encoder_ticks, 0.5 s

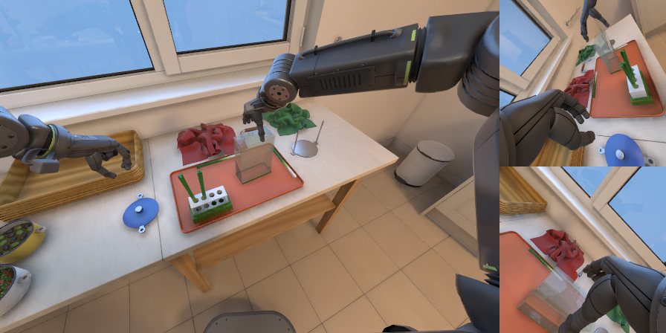R joints 124 22 -126 93 94 -40 46, 586 -36 210, 0 0 -100, 90 43 0, 81, tips 13 -10 103, 18 89 104, 3 89 106, -10 89 102, -24 86 87. L joints 40 81 -24 124 88 -70 8, 442 300 206, 0 0 -100, -85 52 0, 20, tips 13 -23 104, 20 -56 106, 5 -56 105, -8 -34 55, -18 -33 50. Torso joints 704. Base. Head -3 47. Camera 133 -2 534, 68 -3 -73, -5 -100 0
3461,2300,612,3111,3123,1596,2577,81,13,-10,103,18,89,104,3,89,106,-10,89,102,-24,86,87,2504,2972,1771,3456,3053,1249,2134,20,13,-23,104,20,-56,106,5,-56,105,-8,-34,55,-18,-33,50,704,0,0,2048,2018,2582

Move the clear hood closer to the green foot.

3416,2305,625,3118,3053,1598,2618,81,13,-10,103,17,89,104,3,89,105,-10,90,102,-24,88,85,2506,2971,1771,3455,3053,1247,2134,21,13,-23,104,20,-57,106,5,-56,105,-8,-34,56,-18,-33,50,704,0,0,2048,2018,2582
